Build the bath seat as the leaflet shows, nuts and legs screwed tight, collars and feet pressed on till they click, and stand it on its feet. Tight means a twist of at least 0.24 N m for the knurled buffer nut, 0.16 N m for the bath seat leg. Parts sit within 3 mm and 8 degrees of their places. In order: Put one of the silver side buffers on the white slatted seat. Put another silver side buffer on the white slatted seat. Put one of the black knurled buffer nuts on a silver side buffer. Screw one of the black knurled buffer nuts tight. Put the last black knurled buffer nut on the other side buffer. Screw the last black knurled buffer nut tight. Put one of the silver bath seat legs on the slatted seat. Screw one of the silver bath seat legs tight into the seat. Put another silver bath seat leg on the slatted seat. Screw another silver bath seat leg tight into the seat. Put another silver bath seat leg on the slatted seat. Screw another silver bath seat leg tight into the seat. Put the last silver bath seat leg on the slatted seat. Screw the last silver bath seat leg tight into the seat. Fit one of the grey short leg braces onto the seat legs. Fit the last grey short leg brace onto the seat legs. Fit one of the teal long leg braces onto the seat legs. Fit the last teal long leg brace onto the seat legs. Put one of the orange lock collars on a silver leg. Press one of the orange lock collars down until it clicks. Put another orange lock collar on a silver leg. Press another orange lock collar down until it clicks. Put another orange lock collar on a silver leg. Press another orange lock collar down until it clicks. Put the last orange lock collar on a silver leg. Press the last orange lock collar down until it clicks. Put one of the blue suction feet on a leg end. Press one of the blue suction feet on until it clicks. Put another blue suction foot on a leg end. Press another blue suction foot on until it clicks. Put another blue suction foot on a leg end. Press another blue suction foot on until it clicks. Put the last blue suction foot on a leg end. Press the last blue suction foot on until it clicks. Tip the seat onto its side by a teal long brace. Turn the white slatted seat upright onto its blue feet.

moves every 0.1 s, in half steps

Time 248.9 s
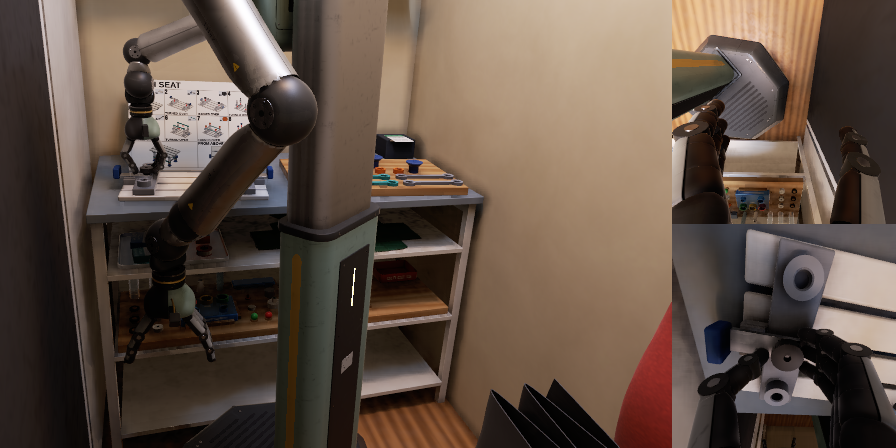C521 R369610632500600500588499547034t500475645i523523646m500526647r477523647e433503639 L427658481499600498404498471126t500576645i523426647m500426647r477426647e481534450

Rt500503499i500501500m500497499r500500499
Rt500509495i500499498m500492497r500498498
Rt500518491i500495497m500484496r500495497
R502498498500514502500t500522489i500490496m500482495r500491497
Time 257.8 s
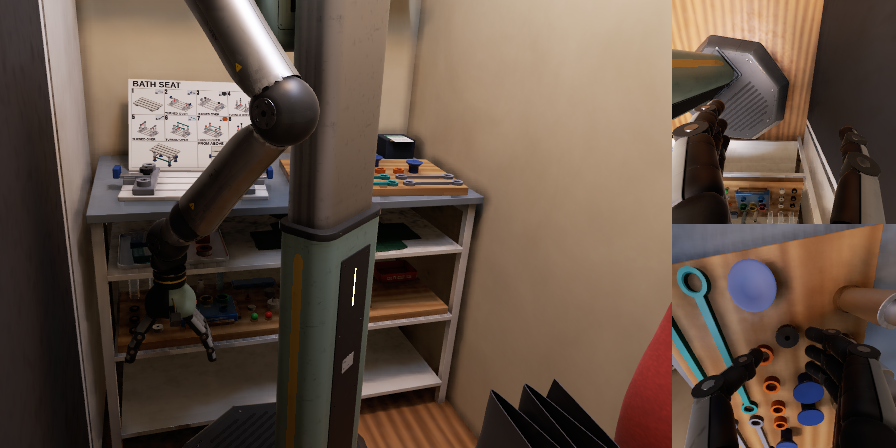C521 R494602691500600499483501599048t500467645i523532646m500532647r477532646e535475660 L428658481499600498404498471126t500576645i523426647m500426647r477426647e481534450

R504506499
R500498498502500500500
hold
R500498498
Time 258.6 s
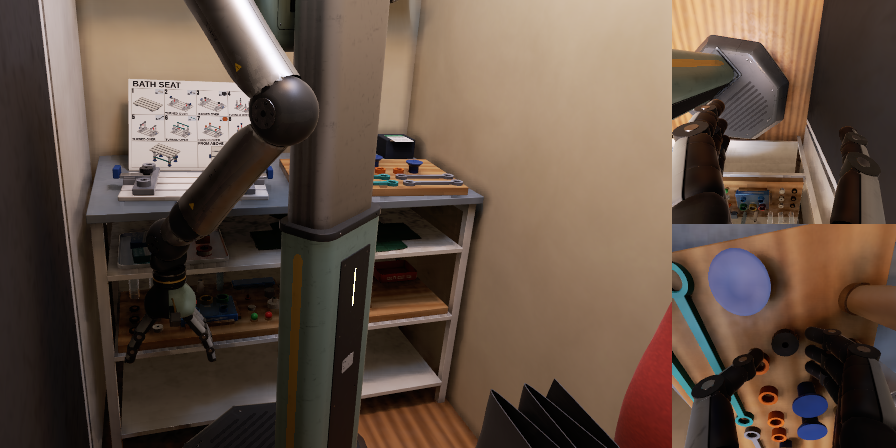C521 R494609691500600500483500599048t500467645i523532646m500532647r477532646e532479661 L428658481499600498404498471126t500576645i523426647m500426647r477426647e481534450

R500532498
R500526498
R500514498
hold
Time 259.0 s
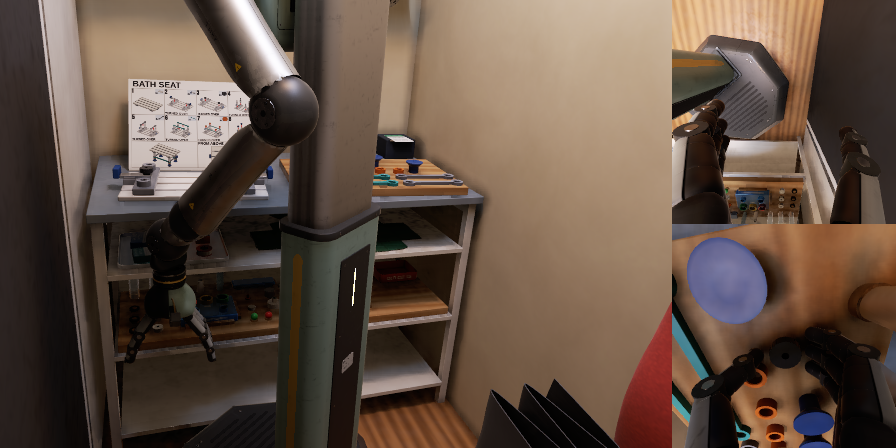C521 R494614691500600500483500599048t500467645i523532646m500532647r477532646e530482662 L428658481499600498404498471126t500576645i523426647m500426647r477426647e481534450

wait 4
R498498498
hold
hold
hold
Rt500503500i500497500m500497500r500497500
Rt500506500i500494500m500493500r500494500
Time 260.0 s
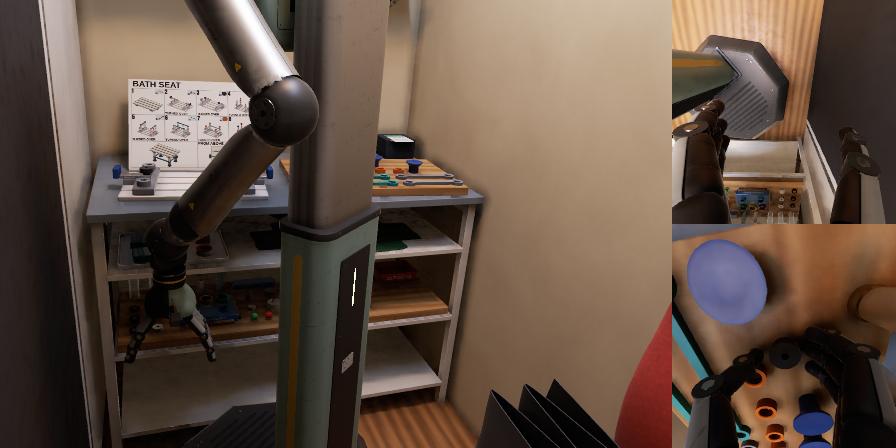C521 R493614691500600500483500599047t500467645i523532646m500532647r477532646e530482662 L428658481499600498404498471126t500576645i523426647m500426647r477426647e481534450

Rt500509500i500491500m500490500r500491500
Rt500511500i500489500m500488500r500489500
Rt500503500i500499500m500499500r500499500
Rt500503499i500499500m500498499r500499500
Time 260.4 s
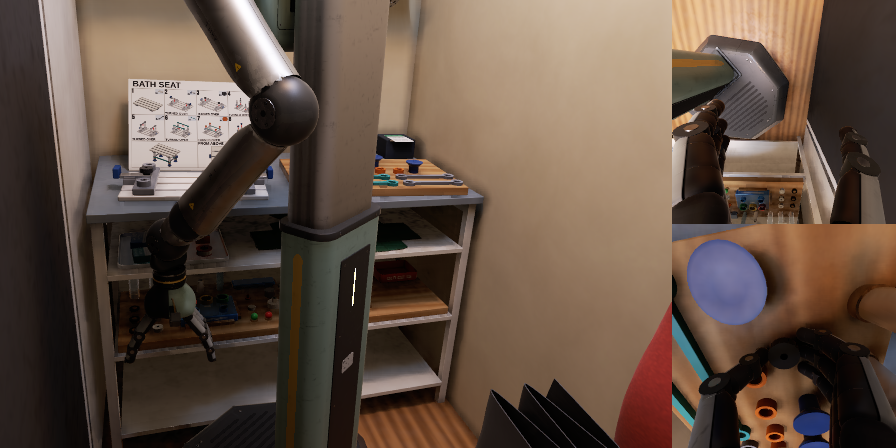C521 R493614691500600500483500599032t500474645i523522647m500524648r477522647e530482662 L428658481499600498404498471126t500576645i523426647m500426647r477426647e481534450

Rt500507497i500499499m500496498r500499499
R500498498t500510497i500496499m500493498r500496499
R500494498m500493498
R500484498i500496499m500490498r500496499
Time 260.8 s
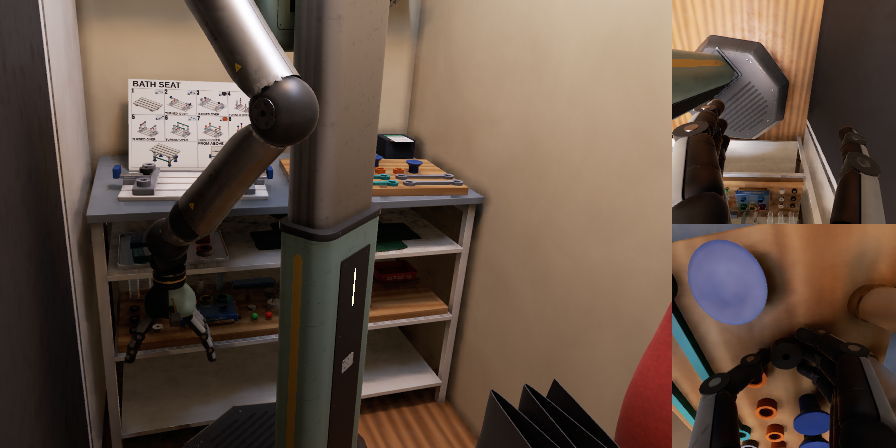C521 R493614691500600500483500599031t500477644i523521646m500526647r477521646e530482662 L428658481499600498404498471126t500576645i523426647m500426647r477426647e481534450

R500476498t500508498m500489497
R500474498m500488497
R499480496i500498500r500498500
hold
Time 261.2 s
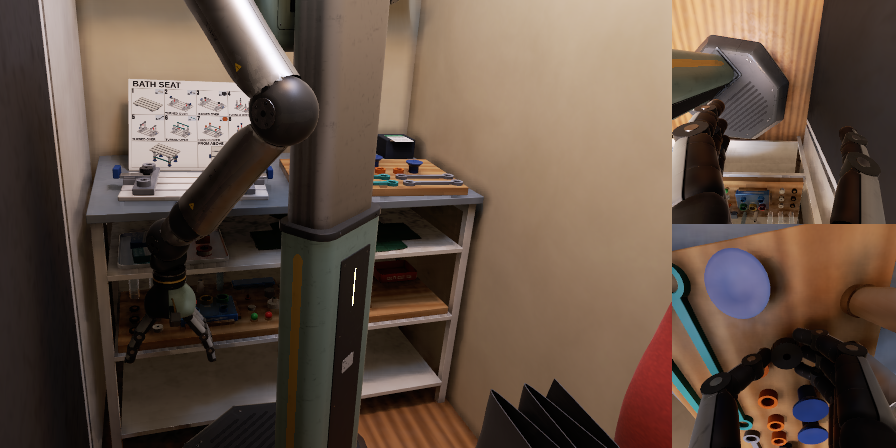C521 R494609691500600500483500599030t500478644i523518645m500526647r477519645e532479662 L428658481499600498404498471126t500576645i523426647m500426647r477426647e481534450

hold
hold
hold
R493484495500486500500
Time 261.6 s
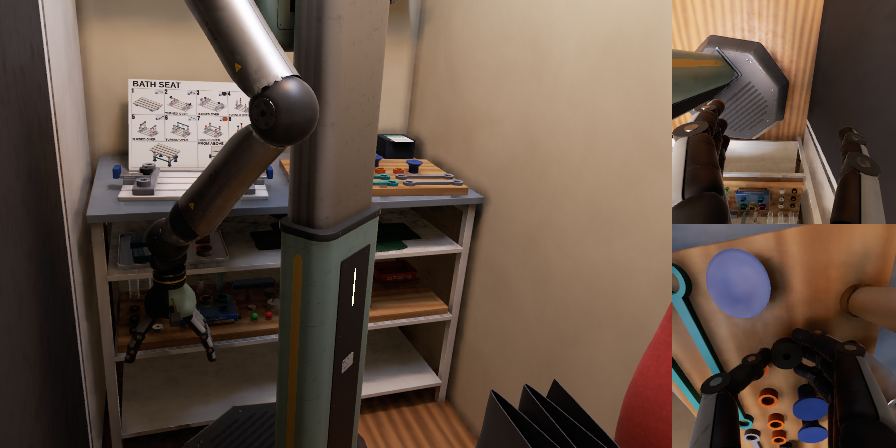C521 R493609691500600500482500598030t500478644i523517645m500526647r477517645e532479661 L428658481499600498404498471126t500576645i523426647m500426647r477426647e481534450

R486470490500468500500
R479468485500448500500
R475474482500430498500
R471480480500416498500
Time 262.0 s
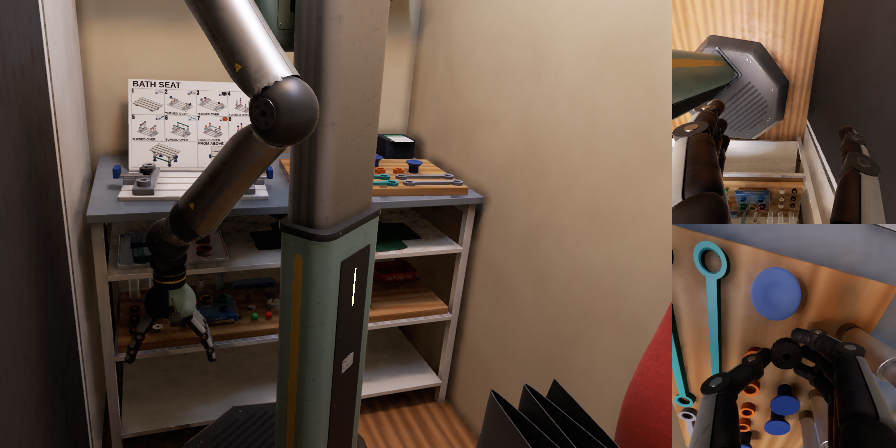C521 R488603688500600500441500581030t500478644i523517645m500526647r477517645e533477661 L428658481499600498404498471126t500576645i523426647m500426647r477426647e481534450

R468484479498412498500
R466488479498410500500
R466490477498410500500
R468490477500412498500m500487497
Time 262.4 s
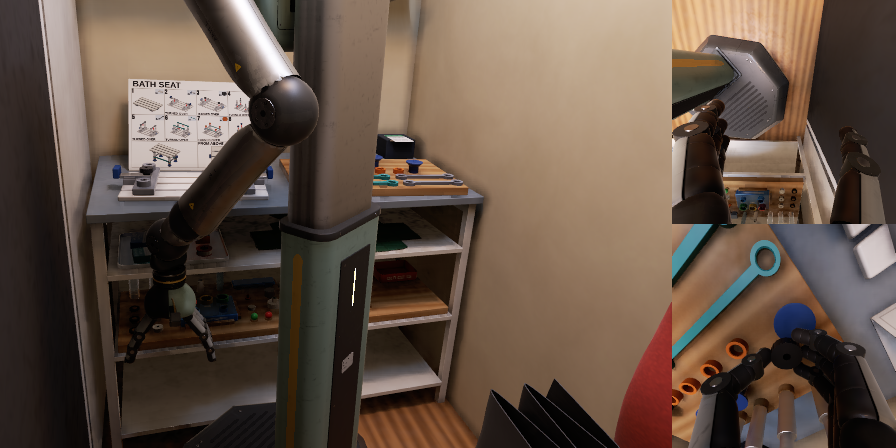C521 R482600683500600500403500526030t500478644i523517645m500526647r477517645e532478662 L428658481499600498404498471126t500576645i523426647m500426647r477426647e481534450

R466490479500410500500
R466492477498410500500
R466494479500410498500
R466494479500410498500
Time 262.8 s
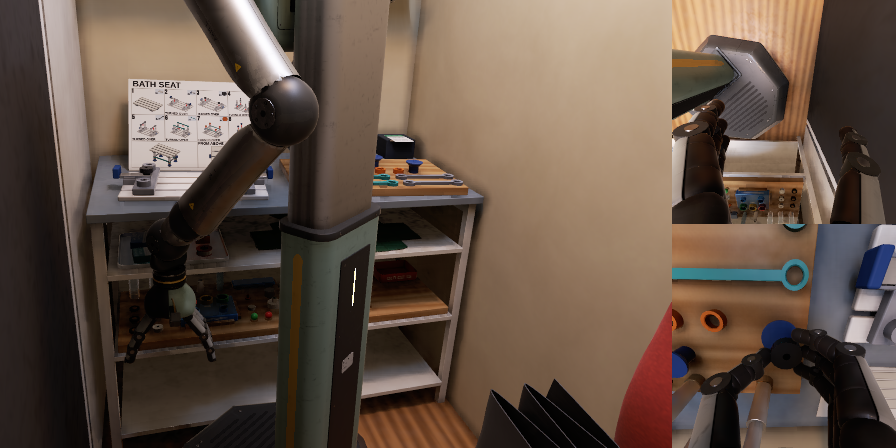C521 R474599679500600500409500459030t500478644i523517645m500526647r477517645e529480663 L428658481499600498404498471126t500576645i523426647m500426647r477426647e481534450

R466494477498410500500
R468496477498410500500e481504509
R468496477500410500500
R466494479500410500500
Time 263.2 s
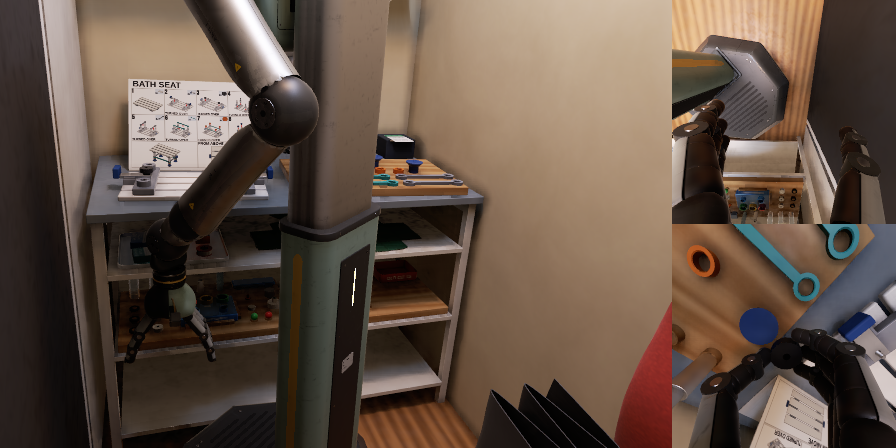C521 R467598674500600500456500410030t500478644i523517645m500526647r477517645e526481664 L428658481499600498404498471126t500576645i523426647m500426647r477426647e481534450

R468496477500408498500
R466496477500410500500
R468496477500412500500
R468496477500410500500
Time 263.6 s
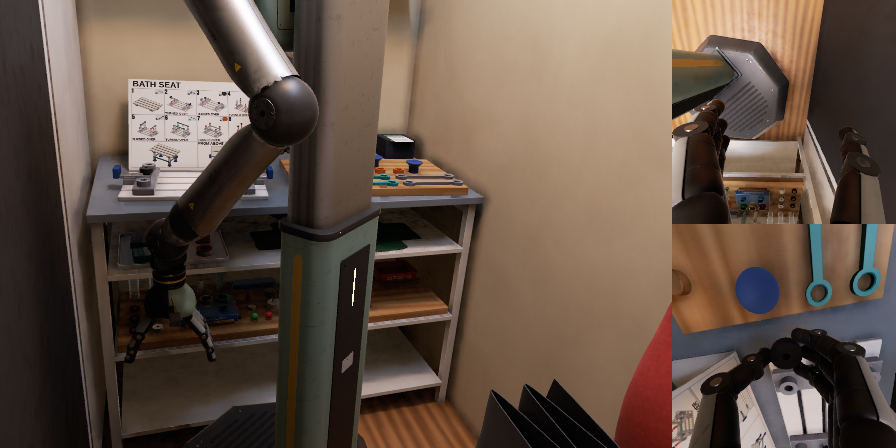C521 R460598670500600500523500403030t500478644i523517645m500526647r477517645e521483665 L428658481499600498404498471126t500576645i523426647m500426647r477426647e481534450

R466496477500408500500
R468496479500410498500
R468496479500412498500
R468496477498412500500e473506506
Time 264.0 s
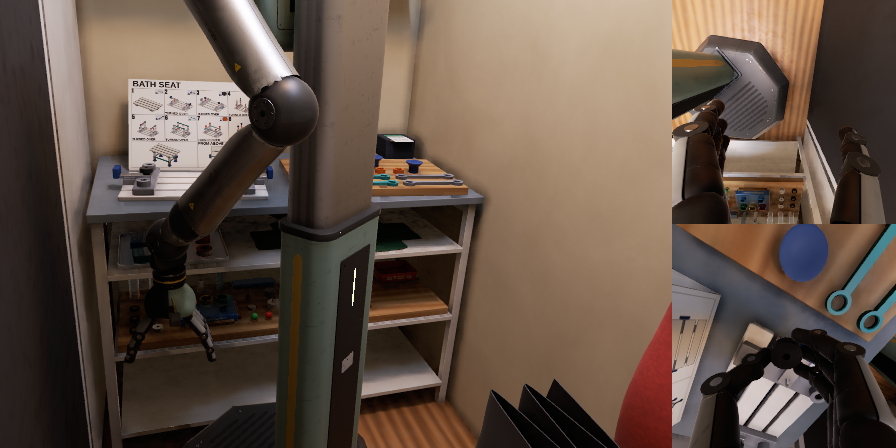C521 R453597665500600500579500439030t500478644i523517645m500526647r477517645e516486667 L428658481499600498404498471126t500576645i523426647m500426647r477426647e481534450

R470496474498412500500e471502507
R468496475500408500500
R470496476500410500500
R468496475500410500500
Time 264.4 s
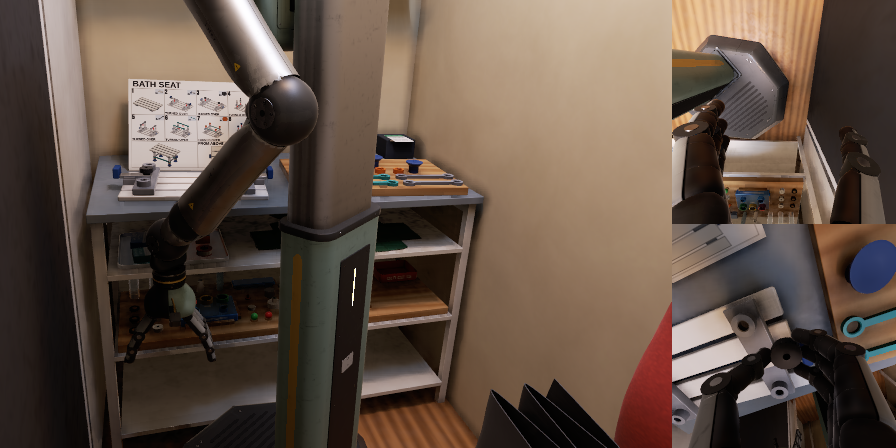C521 R446597660500600500600500504030t500478644i523517645m500526647r477517645e510487668 L428658481499600498404498471126t500576645i523426647m500426647r477426647e481534450

R470496474500410500500
R472496474500410500500
R469496472500410500500
R473496472500410498500e464498505
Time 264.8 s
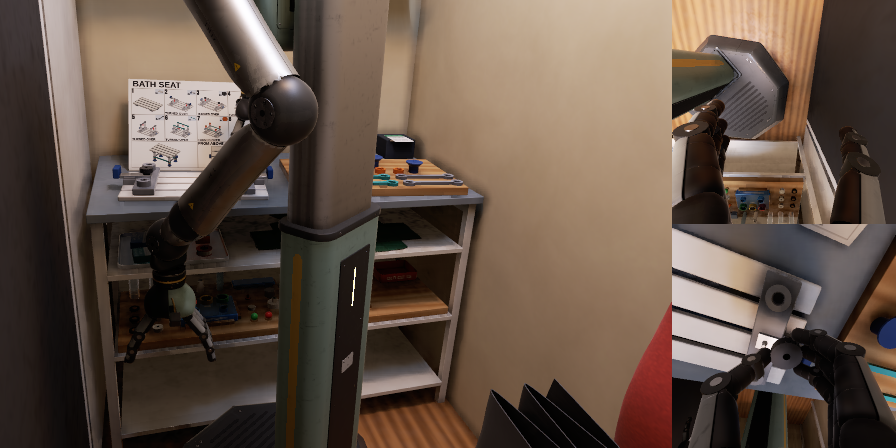C521 R440597655500600500575500566030t500478644i523517645m500526647r477517645e503489669 L428658481499600498404498471126t500576645i523426647m500426647r477426647e481534450

R475496467500410498500
R478504465500418500500
R486516464500428500500
R494528473500450500500
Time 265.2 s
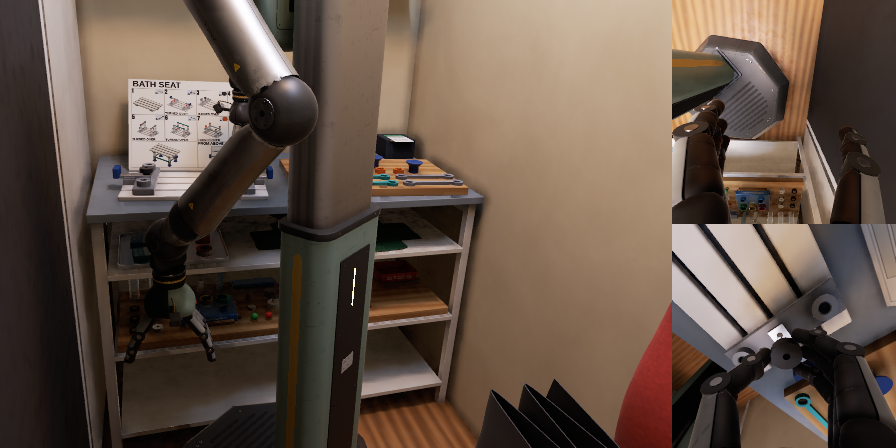C521 R436599648500600500526500597030t500478644i523517645m500526647r477517645e496490669 L428658481499600498404498471126t500576645i523426647m500426647r477426647e481534450

R498536486500474500500
R501526494500488500500
hold
hold
hold
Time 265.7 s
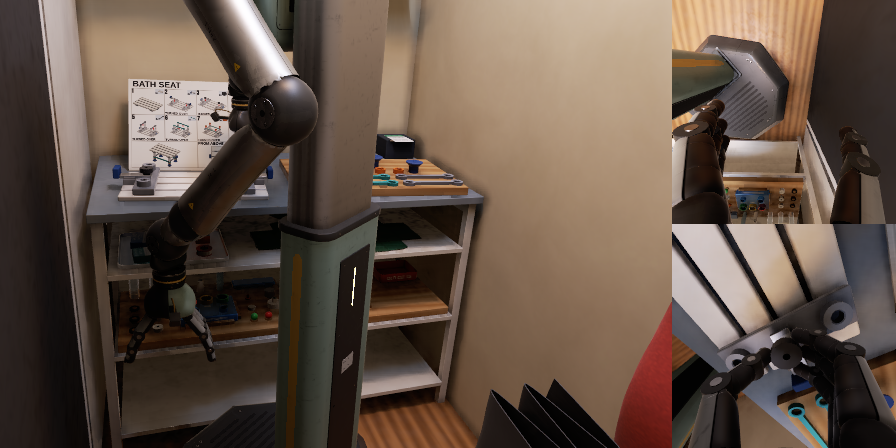C521 R436603647500600500518500598030t500478644i523517645m500526647r477517645e494493668 L428658481499600498404498471126t500576645i523426647m500426647r477426647e481534450

hold
Rm500486496
R501502496
R503506493498500500500
R503508491
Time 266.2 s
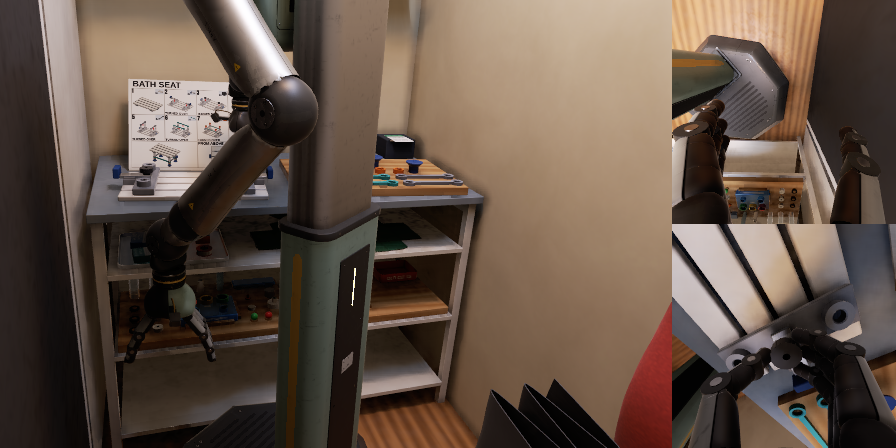C521 R436604646500600500518500598030t500478644i523517645m500526647r477517645e494493668 L428658481499600498404498471126t500576645i523426647m500426647r477426647e481534450

R503508493
R501508496
R499510496
R500510498
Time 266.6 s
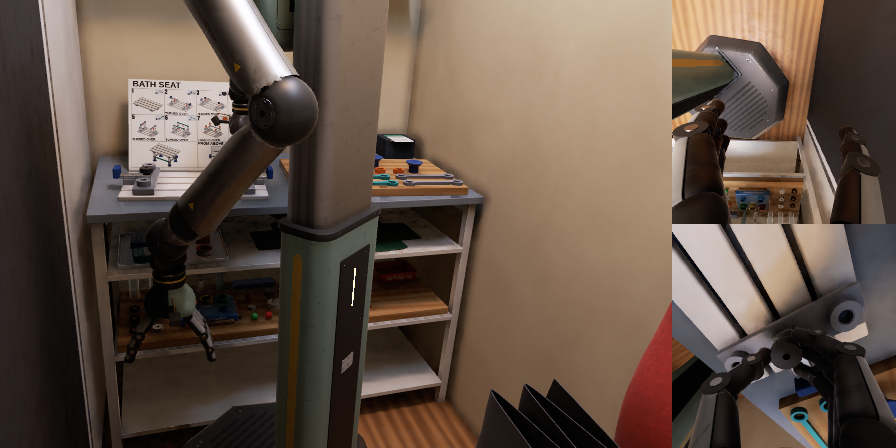C521 R436607646500600499518501598030t500478644i523517645m500526647r477517645e494494668 L428658481499600498404498471126t500576645i523426647m500426647r477426647e481534450

R500498498
R501496496
hold
hold
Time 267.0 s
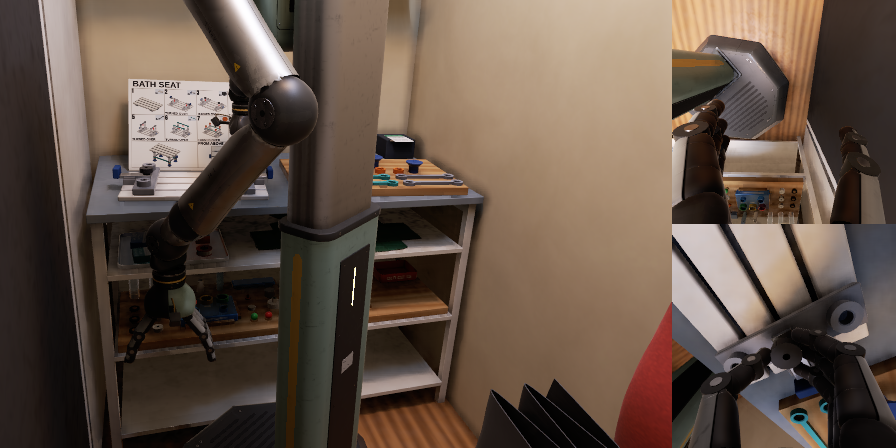C521 R436607646500600499518501598030t500478644i523517645m500526647r477517645e494494668 L428658481499600498404498471126t500576645i523426647m500426647r477426647e481534450

hold
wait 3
R501500496
R501502496
R501504496
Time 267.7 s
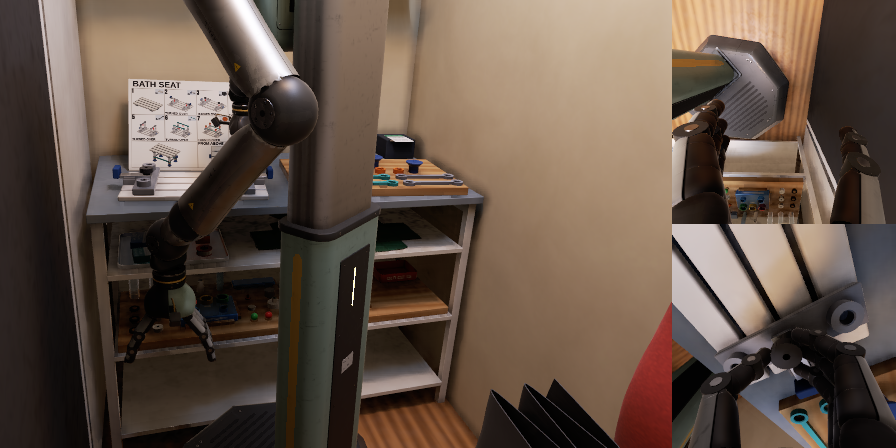C521 R436607646500600499518501598030t500478644i523517645m500526647r477517645e494494668 L428658481499600498404498471126t500576645i523426647m500426647r477426647e481534450

R501504496
R501504496
R501504496
hold
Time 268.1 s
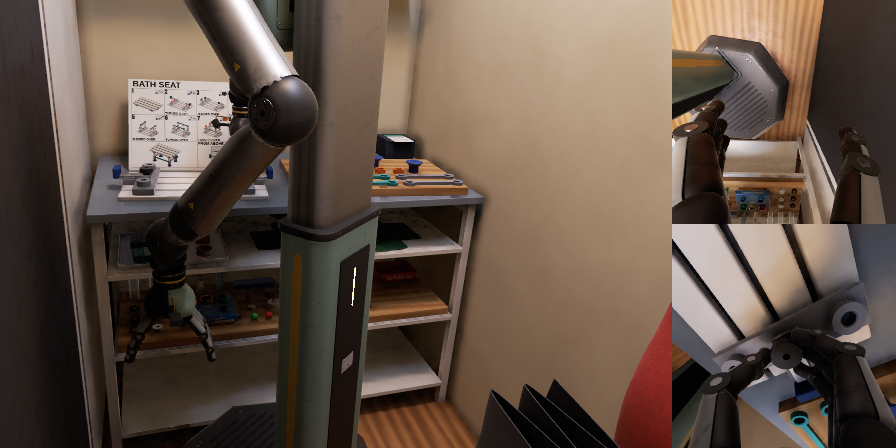C521 R436609646500600499518501598030t500478644i523517645m500525647r477517645e493495668 L428658481499600498404498471126t500576645i523426647m500426647r477426647e481534450

R501502496
hold
R502502498
hold
R501502496
R502500498
R503498495
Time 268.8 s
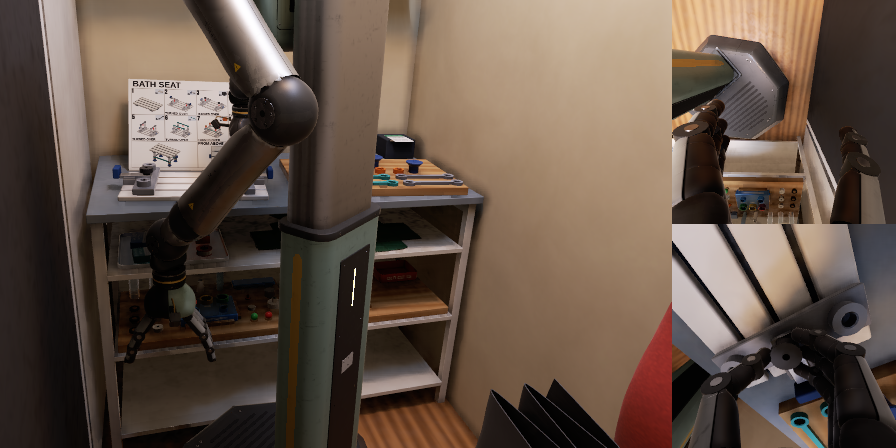C521 R436609646500600499518501598030t500478644i523517645m500525647r477517645e493495668 L428658481499600498404498471126t500576645i523426647m500426647r477426647e481534450

hold
R499498496
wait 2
R501502496
hold
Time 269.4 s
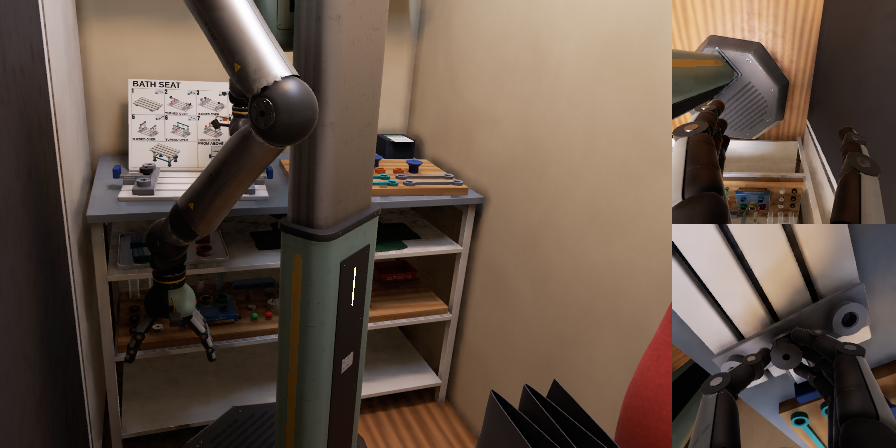C521 R436609646500600499518501598030t500478644i523517645m500525647r477517645e493495668 L428658481499600498404498471126t500576645i523426647m500426647r477426647e481534450

hold
R499502496
R499500496
R500498498
R500500498
R500502498
hold
R502504498
hold
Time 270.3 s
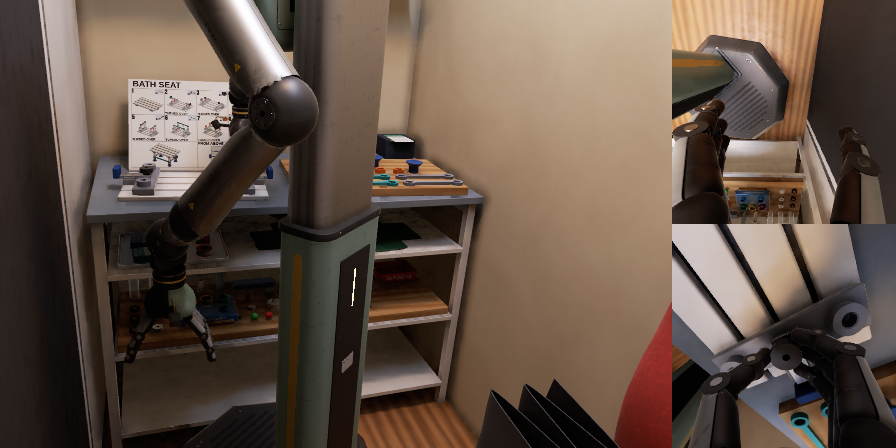C521 R436609646500600499518501598030t500478644i523517645m500525647r477517645e493495668 L428658481499600498404498471126t500576645i523426647m500426647r477426647e481534450

R500502500
R502500500
hold
R504502499
R504504497
hold
R504504499
R504502499
R506500497
R506502497
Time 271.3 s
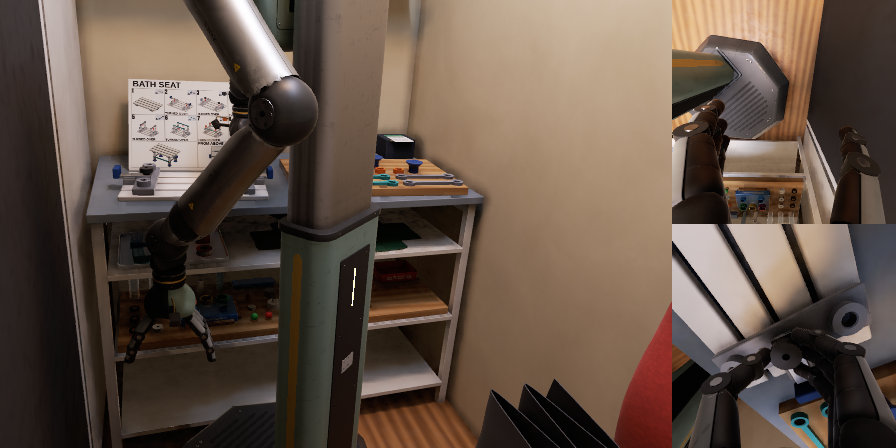C521 R436609646500600499518501598030t500478644i523517645m500525647r477517645e494495668 L428658481499600498404498471126t500576645i523426647m500426647r477426647e481534450

hold
R504504497
hold
hold
R506502497
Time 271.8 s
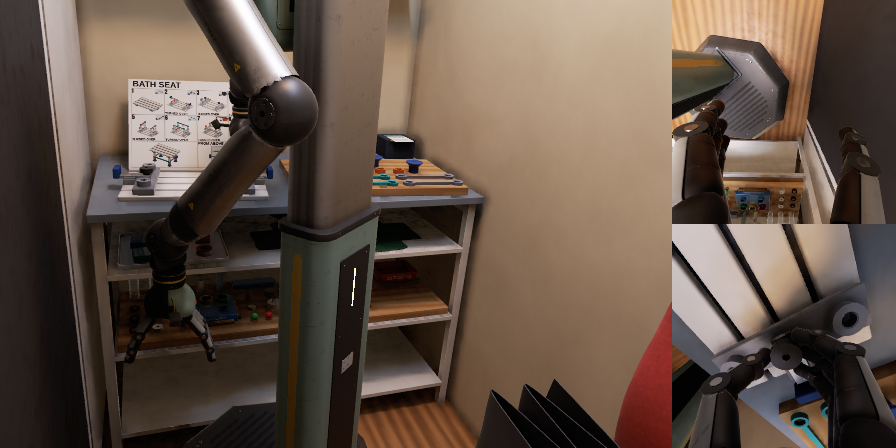C521 R436609646500600499518501598030t500478644i523517645m500525647r477517645e494495668 L428658481499600498404498471126t500576645i523426647m500426647r477426647e481534450

R507502495
hold
R505498493
R503500495
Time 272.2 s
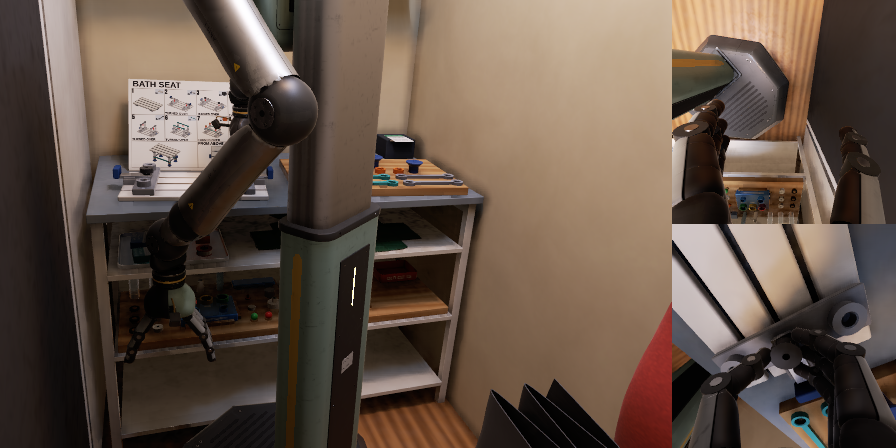C521 R436609645500600499518501598030t500478644i523517645m500525647r477517645e494495668 L427658481499600498404498471126t500576645i523426647m500426647r477426647e481534450

hold
R502502500
R502504500
hold
R500502498
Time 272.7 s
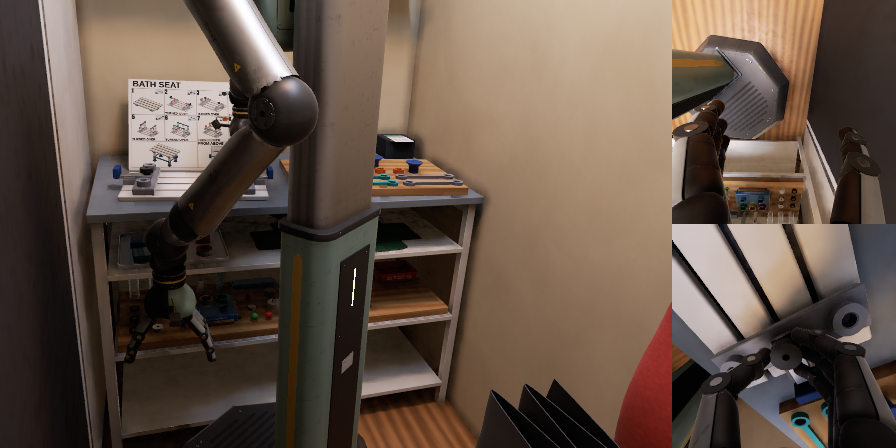C521 R436609646500600499518501598030t500478644i523517645m500525646r477517645e494495668 L428658481499600498404498471126t500576645i523426647m500426647r477426647e481534450

R498500498
hold
R496498499
R494498501
R492498499
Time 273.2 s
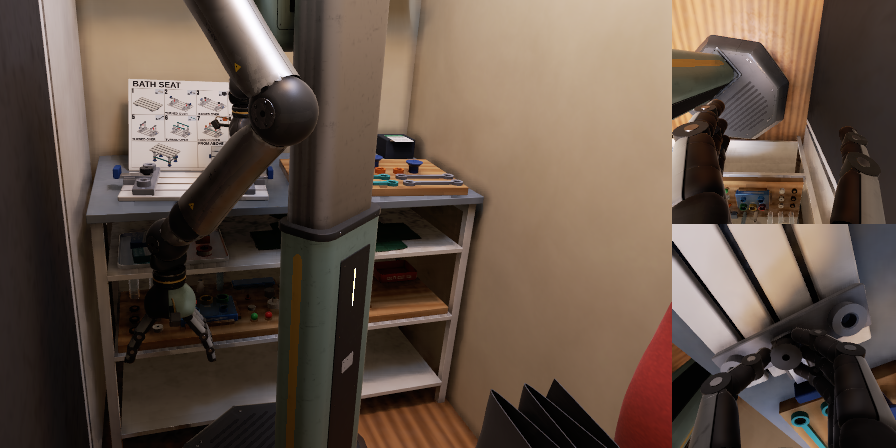C521 R436609646500600499518501598030t500477644i523517645m500525647r477517645e493495668 L428658481499600498404498471126t500576645i523426647m500426647r477426647e481534450

R492496501
R494496503
R498498502
R500500500
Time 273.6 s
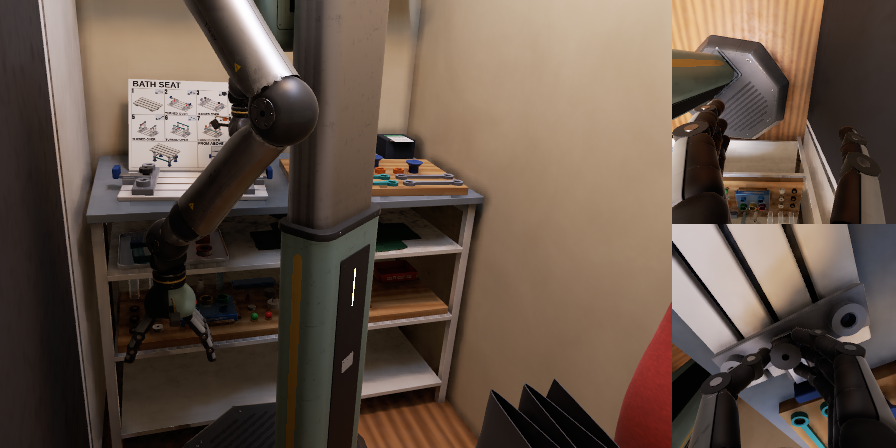C521 R436609646500600499518501598030t500477644i523517645m500525647r477517645e493495668 L428658481499600498404498471126t500576645i523426647m500426647r477426647e481534450

R500502500
R498504500
R498504500
R498504502
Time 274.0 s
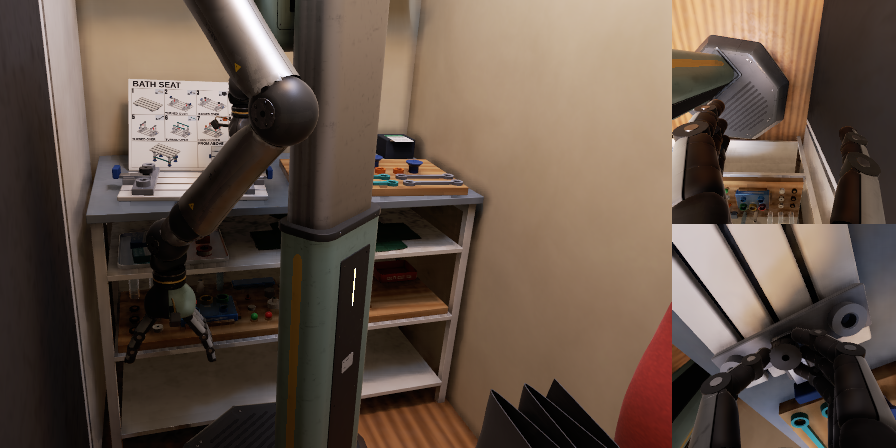C521 R435609646500600499518501598030t500477644i523517645m500525646r477517645e493495668 L428658481499600498404498471126t500576645i523426647m500426647r477426647e481534450

R499500504
hold
R500502502
R500502500
hold
R500504500
hold
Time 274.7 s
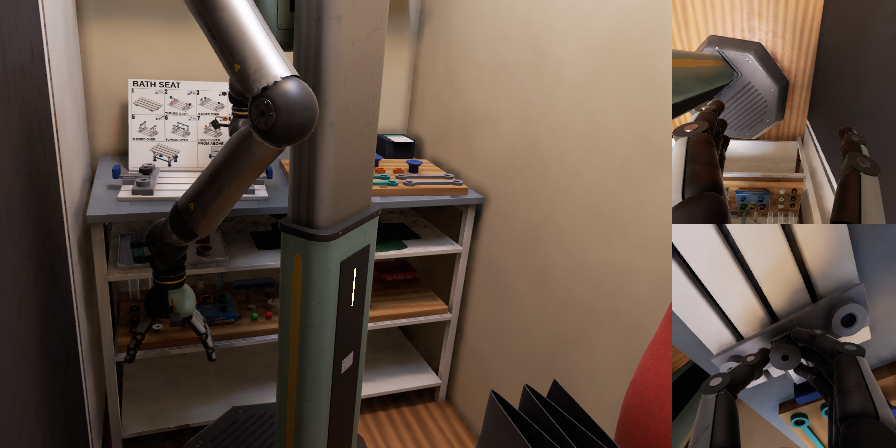C521 R436609646500600499518501598030t500477644i523517645m500524646r477517645e493495668 L428658481499600498404498471126t500576645i523426647m500426647r477426647e481534450

R502502502
R503500504
R500502502
hold
R502504502
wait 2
R505500503
R507500503
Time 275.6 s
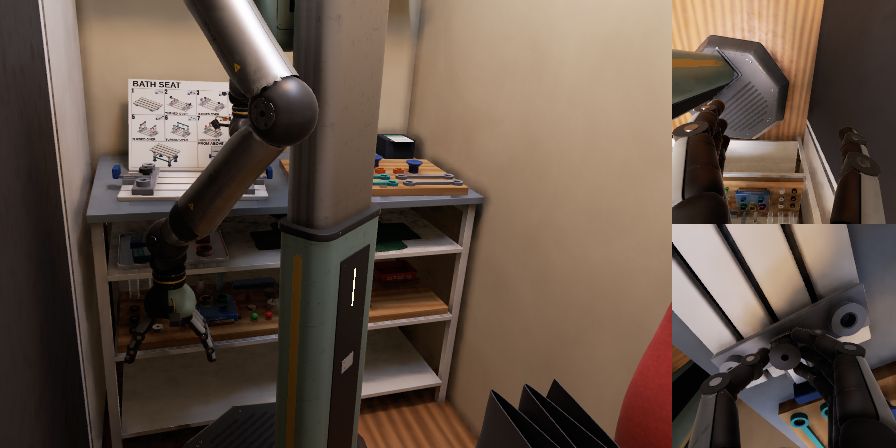C521 R436609646500600499518501598030t500476645i523517645m500524646r477517645e494495668 L428658481499600498404498471126t500576645i523426647m500426647r477426647e481534450

R509500505
R509498503
R506498497
R503502495
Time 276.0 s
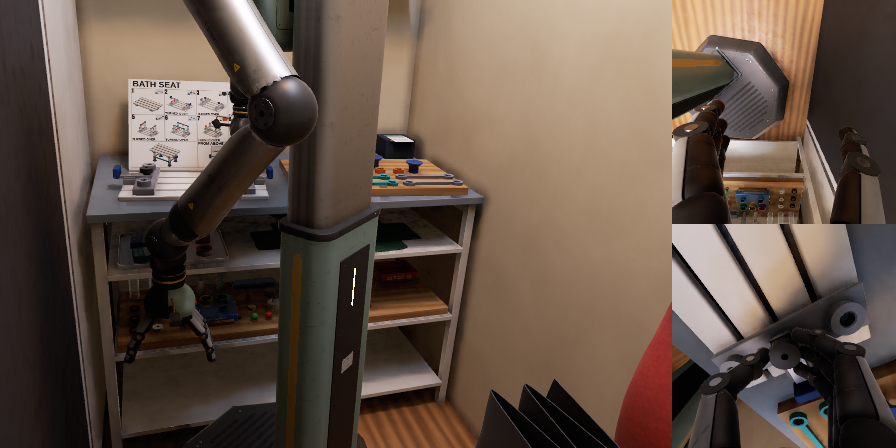C521 R436609647500600499518501598030t500476645i523517645m500524646r477517645e494495668 L427658481499600498404498471126t500576645i523426647m500426647r477426647e481534450

hold
R504504497
R502506498
R504504497
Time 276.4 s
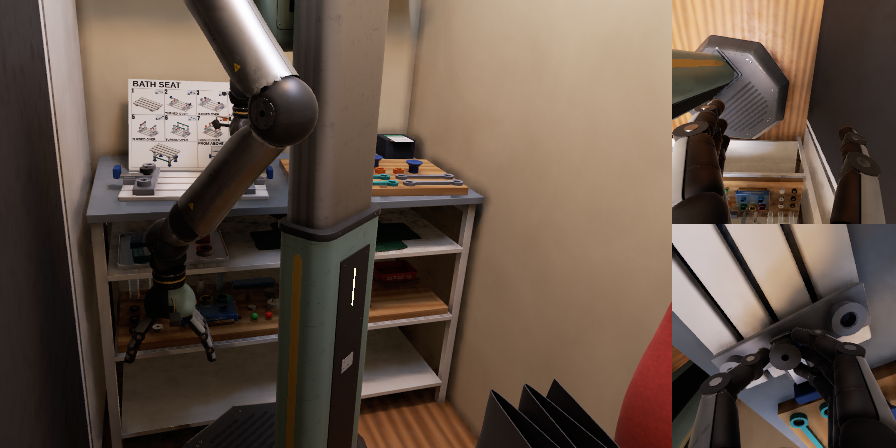C521 R436609646500600499518501598030t500477644i523517645m500524646r477517645e494495668 L428658481499600498404498471126t500576645i523426647m500426647r477426647e481534450

R505500495
hold
R506504497
R504504497
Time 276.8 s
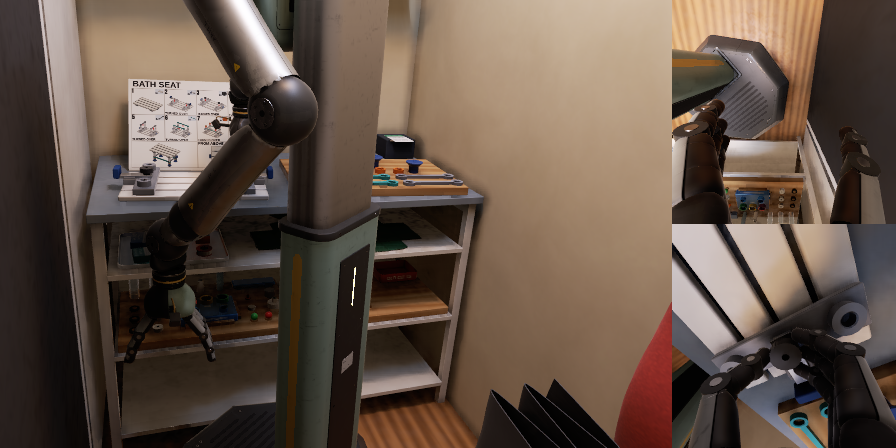C521 R436609646500600499518501598030t500477644i523517645m500525646r477517645e494495668 L427658481499600498404498471126t500576645i523426647m500426647r477426647e481534450

R504504497
hold
R505502495
R507500493
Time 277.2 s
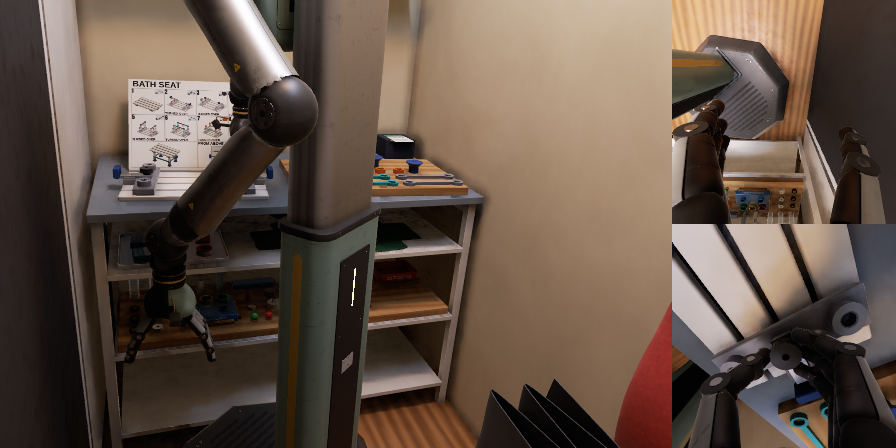C521 R436609646500600500518500598030t500477644i523517645m500525646r477517645e494495668 L428658481499600498404498471126t500576645i523426647m500426647r477426647e481534450

R507502491
R508500489
R505498493
R502500500
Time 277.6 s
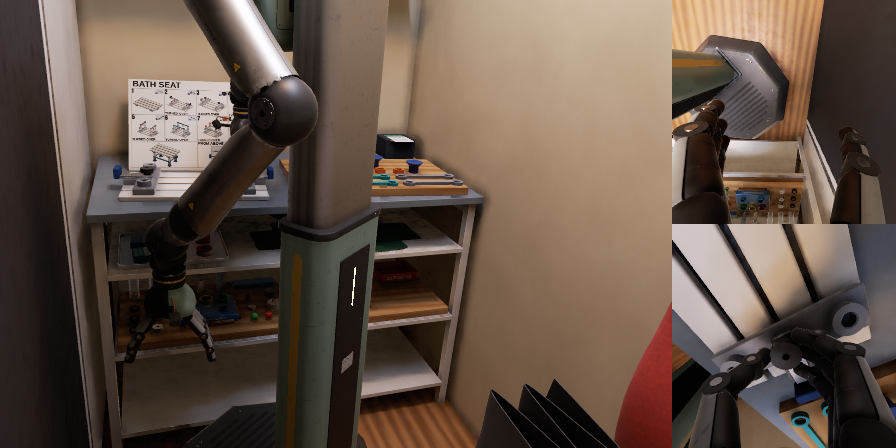C521 R436609645500600499518501598030t500477644i523517645m500525647r477517645e494495668 L428658481499600498404498471126t500576645i523426647m500426647r477426647e481534450

R500502500
R500504500
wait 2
R499502496
R497500494
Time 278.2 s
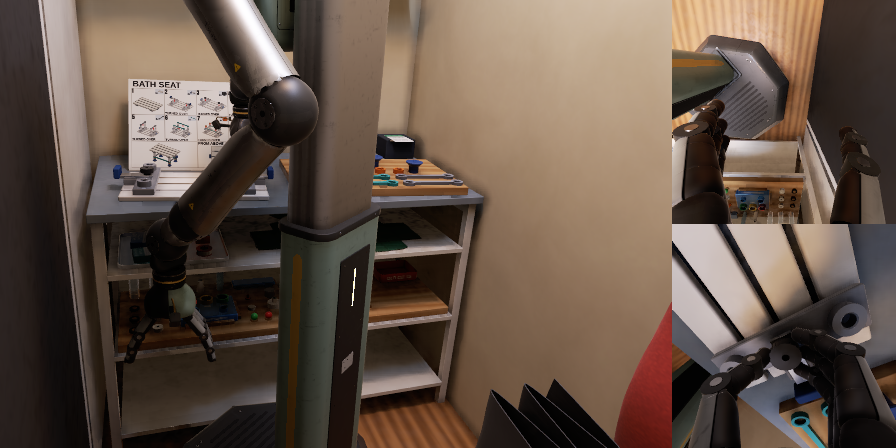C521 R436609645500600499518501598030t500477644i523517645m500525646r477517645e494495668 L428658481499600498404498471126t500576645i523426647m500426647r477426647e481534450

R495500497
R493498497
R493498495
R491496493
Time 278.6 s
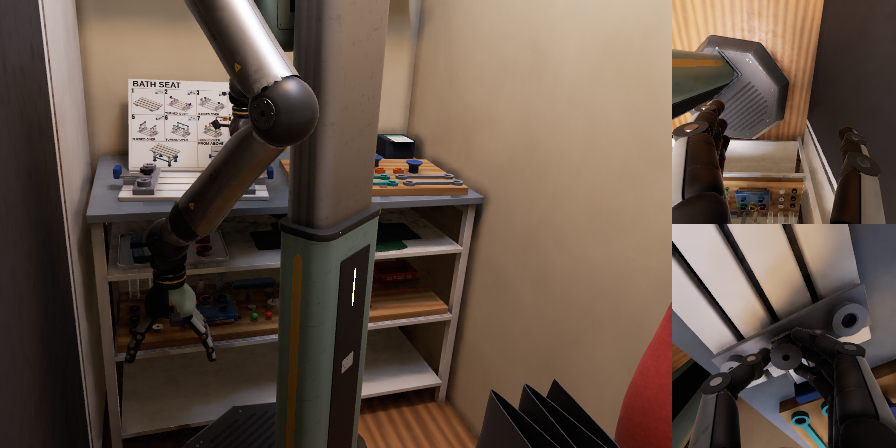C521 R436609645500600499518501598030t500477644i523517645m500525647r477517645e493496668 L428658481499600498404498471126t500576645i523426647m500426647r477426647e481534450

R491494497
R496498501
R498500500
R500502498
